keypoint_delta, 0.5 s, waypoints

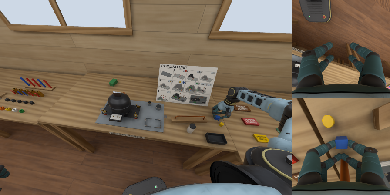R 522 600 405, 0 100 -1, -92 0 39, 21, tips 18 -18 130, 19 20 130, -19 5 126, -19 -5 126. L -452 372 12, 0 100 0, -96 0 -29, 40, tips 18 28 131, 19 -28 131, -19 -28 131, -19 28 131. Base. Camera 623, 0 72 70, 100 0 0

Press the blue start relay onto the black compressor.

R458434487489499511512499488t500525488i500463479m500478486r500521487 L500500500496500499505499501t500500500i500500500m500500500r500500500 B500500500
